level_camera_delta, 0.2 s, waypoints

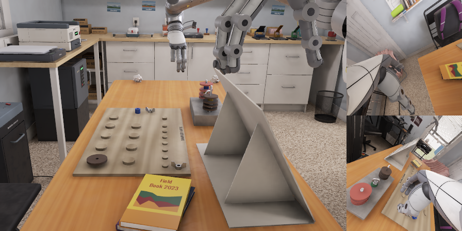R 33 260 1307, 1 100 0, 7 0 -100, 34, tips 15 26 134, 26 75 135, 7 77 135, -11 44 71. L 119 65 392, 0 100 0, 96 0 28, 104, tips 9 10 133, 25 -112 135, 6 -113 135, -11 -113 131. Base. Camera 453, 1 34 94, 100 -2 0

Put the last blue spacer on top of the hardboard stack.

R461510492501519501497t500501500i500499500m500499500r500500501 L500500500 B500500500
